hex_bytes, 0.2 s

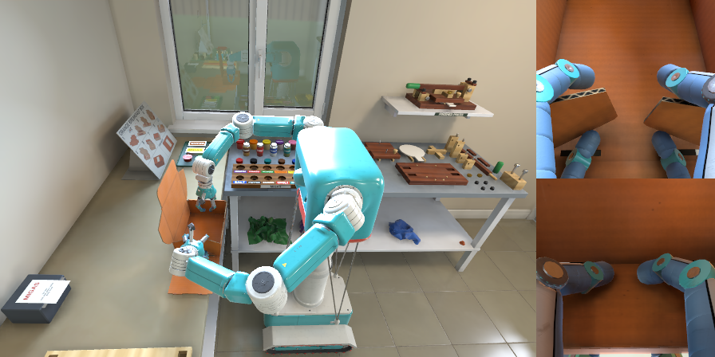R -226 844 949, 0 100 1, -71 0 70, 13, tips 0 -21 121, 21 0 121, 0 6 121, -7 0 121. L -226 841 729, -1 58 82, 69 -59 42, 64, tips 0 38 123, 38 0 123, 0 -39 123, -40 0 123. Base. Camera 877, 3 58 81, 100 -5 0

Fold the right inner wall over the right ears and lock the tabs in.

7FF7FC80A7F87F4803FFF80080080081D7F38067F381A8117F280080780780680180080080040C80080180E80A80080E80080E80281380080A800800800
